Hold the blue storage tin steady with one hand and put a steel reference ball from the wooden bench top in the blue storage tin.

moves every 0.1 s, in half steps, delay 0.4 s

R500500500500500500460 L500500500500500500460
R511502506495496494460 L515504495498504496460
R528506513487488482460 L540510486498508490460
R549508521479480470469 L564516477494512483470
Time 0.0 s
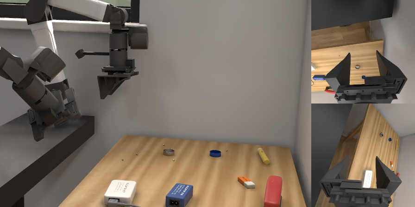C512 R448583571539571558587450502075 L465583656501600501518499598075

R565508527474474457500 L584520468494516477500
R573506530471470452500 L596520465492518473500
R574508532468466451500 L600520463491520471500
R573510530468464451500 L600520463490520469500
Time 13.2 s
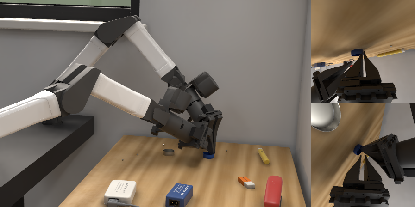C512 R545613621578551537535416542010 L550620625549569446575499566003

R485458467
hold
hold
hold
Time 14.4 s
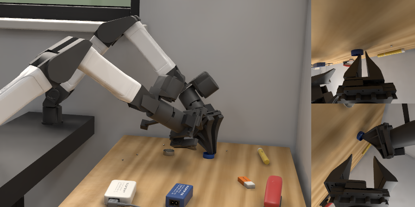C512 R536603610577552537529420553073 L550620625549569446575499566012

R437478459444464488500 L486454509502502504500
R441480459446466488500 L480460509
R455488465456474491500 L480472509
L485484505
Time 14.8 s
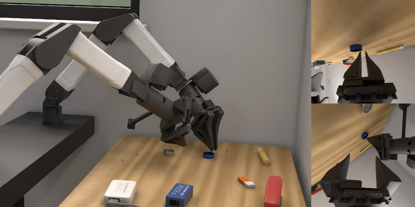C512 R527599605575556536515433573075 L551616625550567446575498566012

L488494503500502504500
L491498500
hold
L491494500498502501540
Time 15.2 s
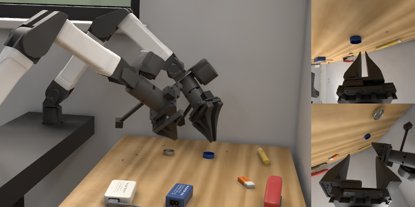C512 R519595601573559534500450586075 L549610626550568446575498566012

L466478503493502494540
L436464505489500490540
L411450508485500487528
L406442506484500483500
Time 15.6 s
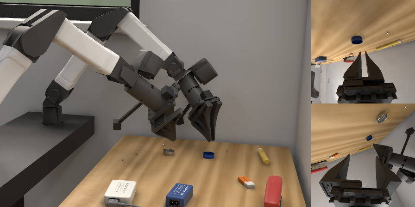C512 R518596600572560533497454589075 L548610626549569446575499566014

L406442506483500482500
L412448505485500483500
L436460501487500486500
L468472497
